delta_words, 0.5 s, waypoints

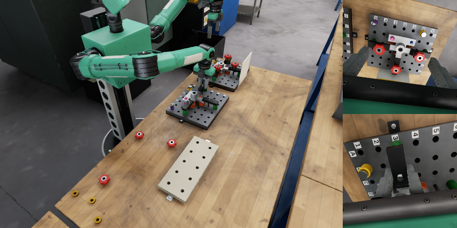R 153 737 1039, 0 100 0, 84 0 -54, 26. L 232 538 1306, -1 100 0, 51 0 86, 110. Base. Camera 824, -3 67 74, 100 4 0

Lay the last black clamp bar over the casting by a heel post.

R left 1 down 10 away 1 tipaway 0 close 26 L right 0 B500500500
